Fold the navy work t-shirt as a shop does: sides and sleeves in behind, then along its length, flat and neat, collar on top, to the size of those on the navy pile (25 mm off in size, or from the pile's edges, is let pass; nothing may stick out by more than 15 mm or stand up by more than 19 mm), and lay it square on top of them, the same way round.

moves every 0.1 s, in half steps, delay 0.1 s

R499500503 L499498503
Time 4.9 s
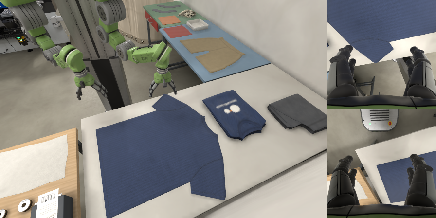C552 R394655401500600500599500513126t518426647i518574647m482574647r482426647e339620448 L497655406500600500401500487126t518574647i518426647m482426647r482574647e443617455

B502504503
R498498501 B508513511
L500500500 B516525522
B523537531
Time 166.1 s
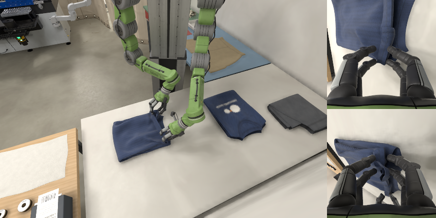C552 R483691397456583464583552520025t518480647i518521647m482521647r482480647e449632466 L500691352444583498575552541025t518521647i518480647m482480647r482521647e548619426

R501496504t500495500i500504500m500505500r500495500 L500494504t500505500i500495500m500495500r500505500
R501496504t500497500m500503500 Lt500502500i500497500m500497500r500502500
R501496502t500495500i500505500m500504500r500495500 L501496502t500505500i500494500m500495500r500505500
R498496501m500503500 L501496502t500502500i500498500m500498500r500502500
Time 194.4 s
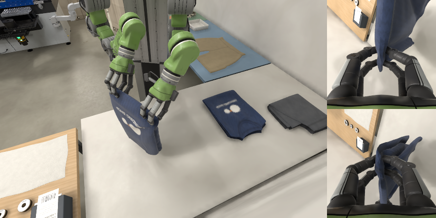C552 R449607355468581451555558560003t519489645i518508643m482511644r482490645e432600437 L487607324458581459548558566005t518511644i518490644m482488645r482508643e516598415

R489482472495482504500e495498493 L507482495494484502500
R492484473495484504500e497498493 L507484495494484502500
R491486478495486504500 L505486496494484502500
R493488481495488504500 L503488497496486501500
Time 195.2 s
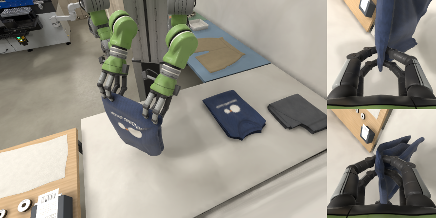C552 R447603347473578444544562565003t519489645i518508643m482511644r482490645e432601434 L489603322464579450537562570005t518511644i518490644m482488645r482508643e515599416

hold
hold
hold
R498500505 L497498503
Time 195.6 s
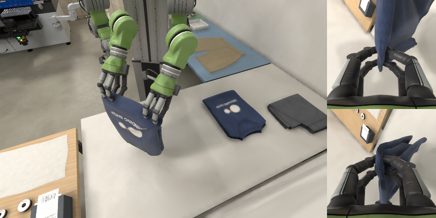C552 R447603347473578444544562565003t519489645i518508643m482511644r482490645e432601434 L489603322464578450537562570005t518511644i518490644m482488645r482508643e515599416

hold
hold
hold
hold
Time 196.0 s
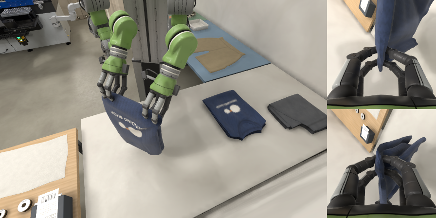C552 R447603347473578444544562565003t519489645i518508643m482511644r482490645e432601434 L488603322464578450537562570005t518511644i518490644m482488645r482508643e515599416

hold
hold
hold
hold
hold
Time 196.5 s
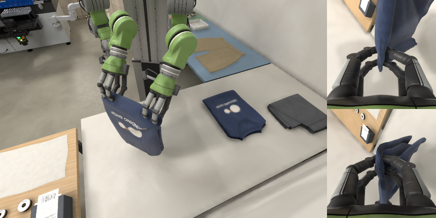C552 R447603347473578444544562565003t519489645i518508643m482511644r482490645e432601434 L488603322464578450537562570005t518511644i518490644m482488645r482508643e515599416

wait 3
B500500501
B499501507
B497503516
B495506527
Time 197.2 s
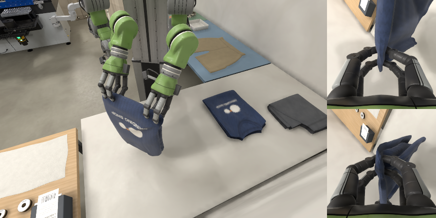C552 R449603347474578443543562566003t519489645i518508643m482511644r482490645e432601434 L490603323464579449536561570005t518511644i518490644m482488645r482508643e516599417

B492508537
B490510547
B489512556
B488513563
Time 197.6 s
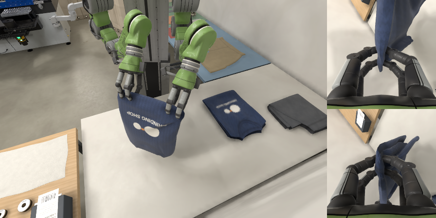C552 R470603349482578440534562571003t519489645i518508643m482511644r482490645e442601433 L515603330472579445526562574005t518511644i518490644m482488645r482508643e527599428

B486514569
B484515575
B483516579
B483517581
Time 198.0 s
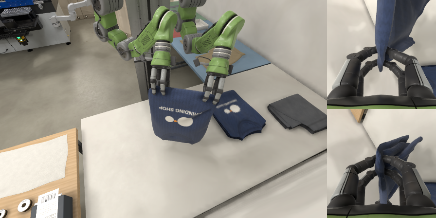C552 R498603355493578438520562576003t519489645i518508643m482511644r482491645e453601432 L546603345482579441512561578005t518511644i518490644m482488645r482508643e538599441

B483517582
R499498503 B483516582
B484516581
B485516577
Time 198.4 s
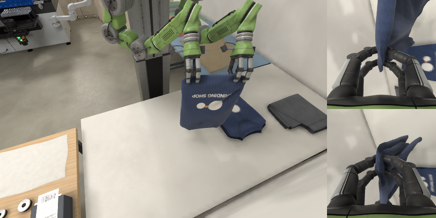C552 R536603374510578438499562578003t519489645i518508643m482511644r482491645e473601437 L584603378499578438490562578005t518511645i518490644m482489645r482508643e552599470

L496498500 B485515572
Lt501475486i500533479r500468480 B486513566
B488512559
B490511551
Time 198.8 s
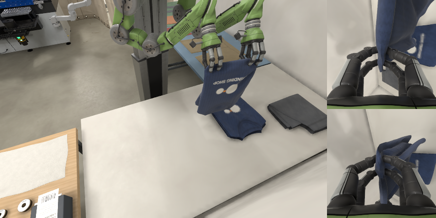C552 R559603394522578441484562577003t519489645i518508643m482511644r482491645e485601443 L606603407511578439475562575005t518511645i518491644m482489645r482508643e556599491

Rm500467479 B491509542
B493507533
B496505523
B498502511
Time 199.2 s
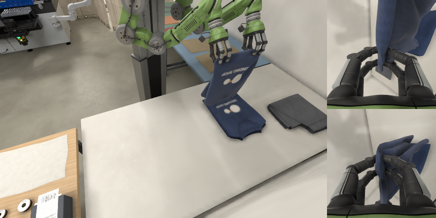C552 R569603405527578444476562575003t519489645i518508643m482511644r482491645e490601446 L614603422517578440468562572005t518511645i518491644m482489645r482508643e557599500

hold
hold
hold
hold
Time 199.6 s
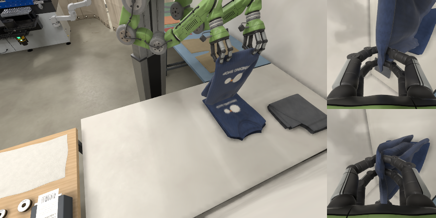C552 R570603406528578444475562575003t519489645i518508643m482511644r482491645e491601447 L615603423518579441467562572005t518511645i518491644m482489645r482508643e557599502

hold
hold
hold
hold
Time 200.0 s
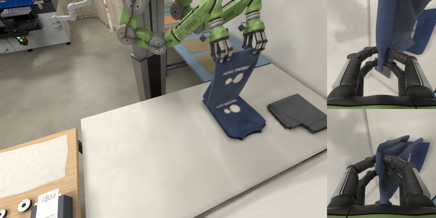C552 R570603406528578444475562574003t519489645i518508643m482511644r482491645e491601447 L615603424518578440467562572005t518511645i518491644m482489645r482508643e557599502

hold
hold
hold
hold
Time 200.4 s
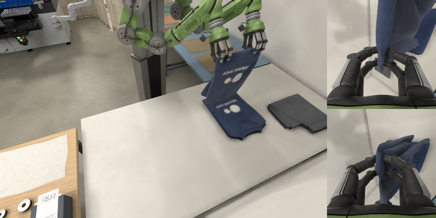C552 R570603406528578444475562575003t519489645i518508643m482511644r482491645e491601447 L615603424518578441467562572005t518511645i518491644m482489645r482508643e557599502

hold
hold
hold
hold
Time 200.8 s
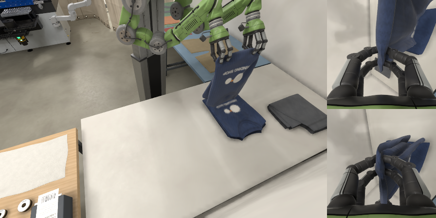C552 R570603406528578444475562574003t519489645i518508643m482511644r482491645e491601447 L615603424518578440467562572005t518511645i518491644m482489645r482508643e557599502

hold
hold
hold
hold
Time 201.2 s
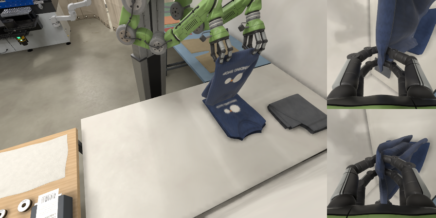C552 R570603406528578444475562574003t519489645i518508643m482511644r482491645e491601447 L615603424518578441467562572005t518511645i518491644m482489645r482508643e557599502

hold
hold
hold
hold
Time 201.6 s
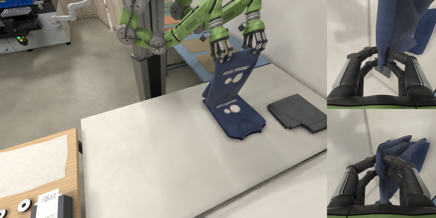C552 R570603406528578444475562574003t519489645i518508643m482511644r482491645e491601447 L615603424518578441467562572005t518511645i518491644m482489645r482508643e557599502

hold
hold
hold
hold
hold
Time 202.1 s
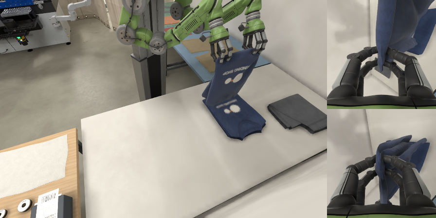C552 R570603406528578444475562574003t519489645i518508643m482511644r482491645e491601447 L615603424518578441467562572005t518511645i518491644m482489645r482508643e557599502

hold
hold
R505498492 L506498493
R515500483 L515498483498500501500
R523500476 L523498476e522500479
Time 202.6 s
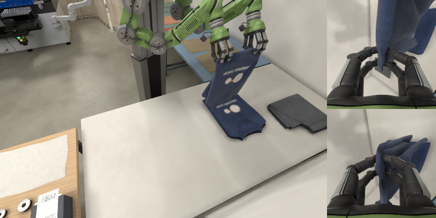C552 R571603405528578444475562574003t519489645i518508643m482511644r482491645e492601447 L616603423517578440467562572005t518511645i518491644m482489645r482508643e557599502

R526498473498500501500e517498493 L526498473e525502477
R527498470e526496490 L526498473497500499500e516498485
R526496468497500499500e519496493 L527496470e524494478
R526498468e529500487 L529498469497498499500e518496485
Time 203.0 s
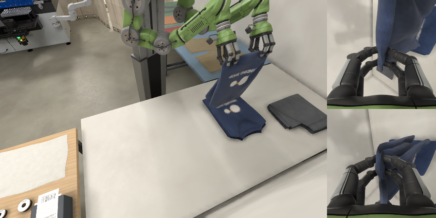C552 R577603399527578444475562574003t519489645i518508643m482511644r482491645e497600445 L622603417517578439468563571005t518511645i518491644m482489645r482508643e562598497

R529498465497500499500 L529496465497498497500
R532498462496500500500 L532498462
R533498459496498500500 L533498459497498497500
R535498456495498498500 L535500456
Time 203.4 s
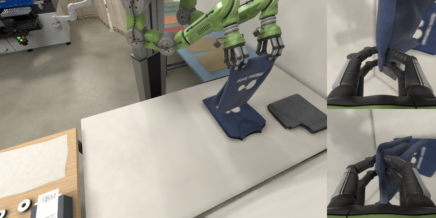C552 R585603390527577442476564573003t519489645i518508643m482511644r482491645e506599441 L630603407519577439468564570005t518511645i518490644m482489645r482508643e569595490

R534498455 L534498455495498498500
R533498453495498498500 L532498455
R532498451495498498500 L531498453494500496500
R530498450495500498500 L531498452
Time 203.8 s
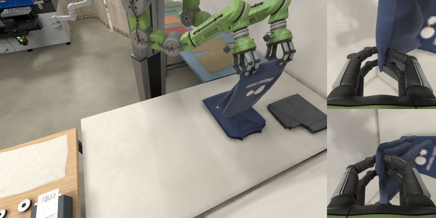C552 R593604379528575440476566571003t519489645i518508643m482511644r482491645e512597436 L638604397520575437469566568005t518511645i518490644m482489645r482508643e575592484

R530498450495500498500 L530498450494498496500
R529498448493498498500 L529498448494498496500
R526500447493498498500 L526498447494498496500
R525502447494500496500 L524500446494498496500
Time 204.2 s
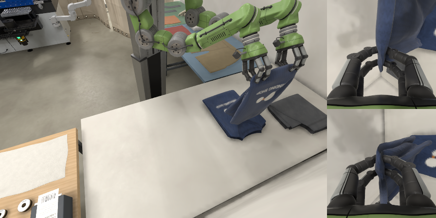C552 R600604368528573437476569569003t519489645i518508643m482511644r482491645e518595431 L645604386521573435470569566005t518511645i518490644m482489645r482508643e580588477

R523502448494500496500 L523502448494498496500
R521504449492498497500 L521506449494500496500
R519508450493498498500 L519508450492500497500
R520512452493500498500 L518510452492498497500
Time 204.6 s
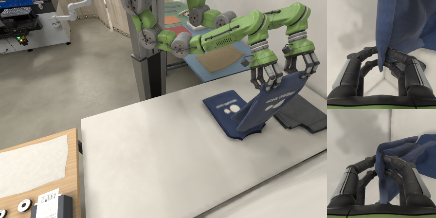C552 R605605357529570435477571566003t519489645i518508643m482511644r482491645e522593426 L650605374523570432471571564005t518511645i518490644m482489645r482508643e584584471

R519514454492500497500 L519512454492498497500
R517516457492498497500 L517514457493500494500
R516516457492498497500 L516516459493500494500
R514514460493500498500 L514514460494498496500
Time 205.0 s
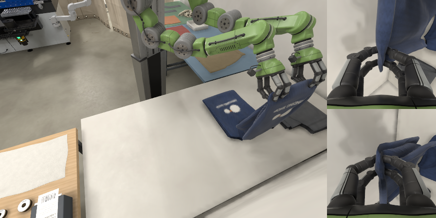C552 R609608348530567432478574563003t519489645i518508643m482511644r482491645e524592423 L654608366525567430473574561005t518511645i518490644m482489645r482508643e586582467

R513514463493500498500 L511514463492498497500
R511512468492498497500 L511512468
R510512470 L510514470495500498500
R509512473495500498500 L507508474494500496500
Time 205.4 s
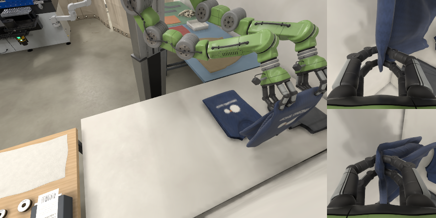C552 R613612339531563429479577560003t519489645i518507643m482511644r482491645e527591419 L658611357526563427474577558005t518511645i518490644m482489645r482508643e590576461

R506510476 L505510479
R501504487496500500500 L502506489
Rm500467480 L497498499497498499500
hold
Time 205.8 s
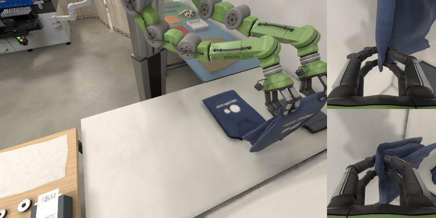C552 R614613335531562428480579558003t519488645i518507643m482511644r482491645e528590417 L659613353527562426475578557005t518511645i518490644m482489645r482508643e591574458

hold
L495496504
hold
hold
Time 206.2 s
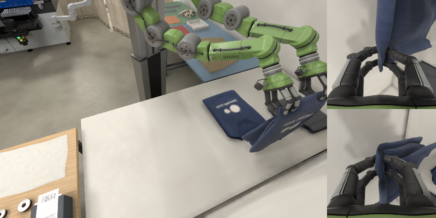C552 R614613336531561427480579558003t519488645i518507643m482511644r482491645e528590417 L659613353528562426475579556005t518511645i518490644m482489645r482508643e591575458

hold
hold
hold
hold
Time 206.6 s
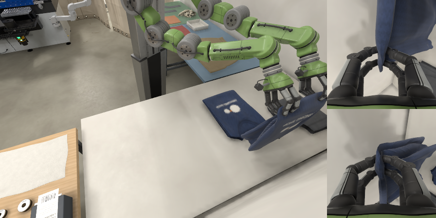C552 R614613335531561427480579558003t519488645i518507643m482511644r482491645e528590417 L659613353527562426475579556005t518511645i518490644m482489645r482508643e591575458

hold
hold
hold
hold
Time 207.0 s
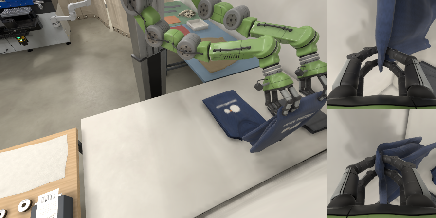C552 R614613336531561427480579558003t519488645i518507643m482511644r482491645e528590417 L659613353528562426475579556005t518511645i518490644m482489645r482508643e591575458

hold
hold
hold
hold
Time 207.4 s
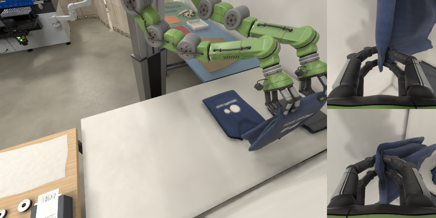C552 R614613336531561427480579558003t519488645i518507643m482511644r482491645e528590417 L659613353527562426475579556005t518511645i518490644m482489645r482508643e591575458

hold
hold
hold
hold
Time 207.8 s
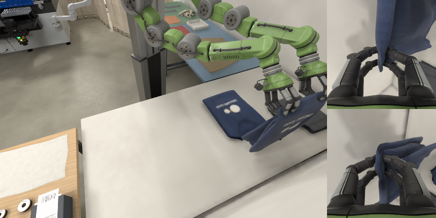C552 R614613336531561427480579558003t519488645i518507643m482511644r482491645e528590417 L659613353527562426475579556005t518511645i518490644m482489645r482508643e591575458

hold
hold
hold
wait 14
R495508504e498492501 L494506507498502501500e504490500
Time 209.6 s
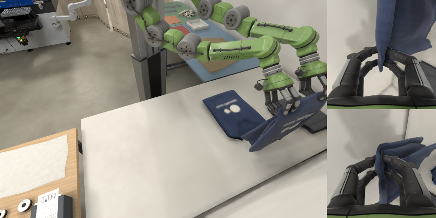C552 R614613336531561427480579558003t519488645i518507643m482511644r482491645e528590417 L659613353527562426475579556005t518511645i518490644m482489645r482508643e591575458

R495518508e496498501 L491516510e503498501
R494524511 L491522514500500500500e500508504
R490526513 L491524514e500518504
R490520513502498499500 L491520514500500500500e501518504
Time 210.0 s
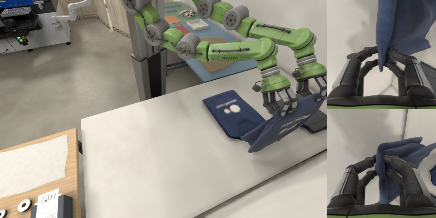C552 R614617337531562427480579558003t519488645i518507643m482511644r482491645e526592419 L658617355527562426475579556005t518511645i518490644m482489645r482508643e590577460

R491520514 L489522517501500502500e498518507
R489516517503500501500 L489516521503500501500e498518507
R489514521 L488512524503500501500
R487510527503500503500 L486510529503500501500
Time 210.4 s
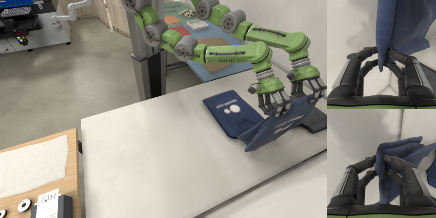C552 R612622340531563429480578560003t519488645i518507643m482511644r482491645e524595421 L657622358526563427474577558005t518511645i518490644m482489645r482508643e588582463

R484508532 L484508532503500501500
R482506537505498502500 L484506536505500502500
R481508540505500502500 L481506540505500502500
R482506541505500502500 L480506542506500504500
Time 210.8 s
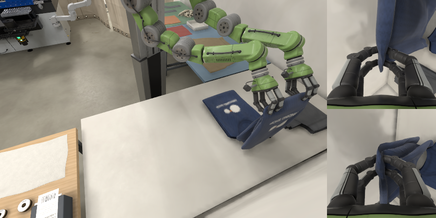C552 R610624347531566431478575562003t519489645i518507643m482511644r482491645e521598424 L655624365525566429473575560005t518511645i518490644m482489645r482508643e585588467

R481508544506500504500 L481510544506500504500
R482510541508500503500 L483510543505500502500
R481512540506500504500 L482514541507500502500
R481516540506498504500 L481516540507500502500
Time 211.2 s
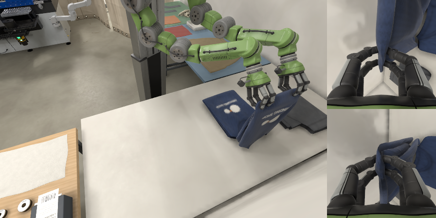C552 R606626356529569434477572566003t519489645i518507643m482511644r482491645e518601428 L651626374524569432472572563005t518511645i518490644m482489645r482508643e582593473

R482520541506498504500 L481518540507500502500
R481522540506500504500 L481520540507500502500
R483522539504500505500 L481522540507500502500
R483524539504500505500 L483524539
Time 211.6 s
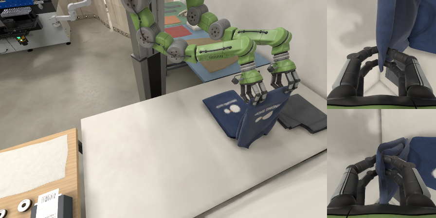C552 R603630363528572437475569568003t519489645i518508643m482511644r482491645e516603431 L648630381524572435472569566005t518511645i518490644m482489645r482508643e579597477

R481526540506500504500 L483526539505502502500
R482526537505500502500 L483526539505500502500
R482526537505500502500 L485526538505500502500
R482528537 L484528536505500502500
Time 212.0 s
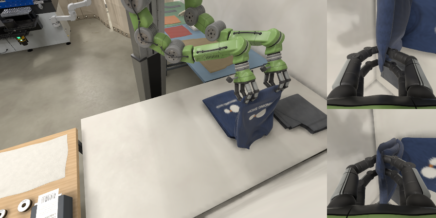C552 R600636371526575439473566570003t519489645i518508643m482511644r482491645e512606434 L645636389523575438471566569005t518511645i518490644m482489645r482508643e576601482

R483528534503500503500 L483528534505500502500
R483532534505498502500 L483530534505500502500
R483530534505498502500 L485528534
R485528534505500502500 L483530534503500501500
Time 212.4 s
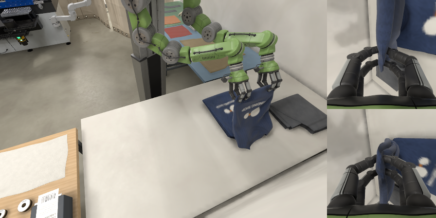C552 R597643380525578442472563572003t519489645i518508643m482511644r482491645e508610438 L642643398521578441470563572005t518511645i518491644m482489645r482508644e571606488

R485528534 L485528534505500502500
R484528532503500503500 L484528532505500502500
R484530530505498502500m500466479 L486526529505500502500
R486526529i500468480 L486528529
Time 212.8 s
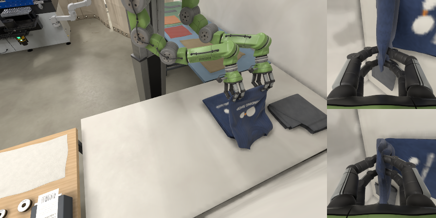C552 R594650386523580444471561574003t519489645i518508643m482511644r482491645e505613440 L639650405521579443470561573004t518511645i518491644m482489645r482509644e568609492

R486526529504500500500 L486526529504500500500
R487524527505500502500 L486524529505500502500
R487522527 L487522528
R489522526503500503500 L489522526503500501500i500533479
